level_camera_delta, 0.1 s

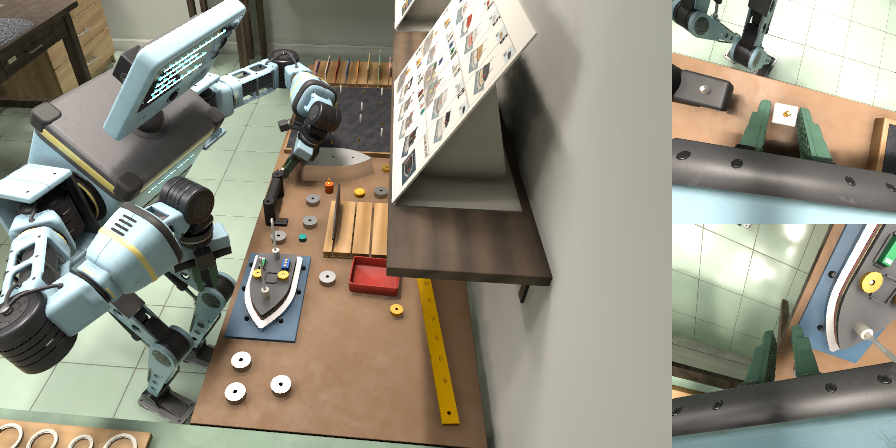R -266 752 710, -1 100 1, 88 0 48, 19. L -153 841 1237, -56 83 3, 6 1 100, 31. Base. Camera 862, -1 65 76, 100 1 0

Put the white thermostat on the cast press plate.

L500500500500500500469 B500500500
